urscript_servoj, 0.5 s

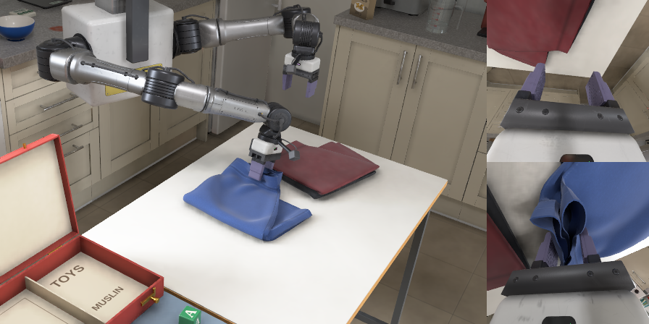R joints 95 -16 -114 51 98 -88 51, 574 115 42, 7 -30 -95, 22 -93 30, 38. L joints 107 60 -91 106 102 -101 -28, 484 330 229, 0 0 -100, -97 -26 0, 71. Torso joints 293. Base. Camera 1677 -999 969, -63 60 -50, 65 76 8
servoj([1.6516, -0.2836, -1.9857, 0.8825, 1.7183, -1.5273, 0.8979]) # right
rq_move(153) # right
servoj([1.8733, 1.0465, -1.5915, 1.8505, 1.7853, -1.7599, -0.4898]) # left
rq_move(63) # left
set_torso([0.293])
set_base([0.000, 0.000, 0.0000])

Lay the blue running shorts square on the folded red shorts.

servoj([1.6305, -0.2668, -1.9129, 0.8901, 1.7404, -1.4579, 0.8974]) # right
rq_move(144) # right
set_base([0.000, 0.000, 0.0001])
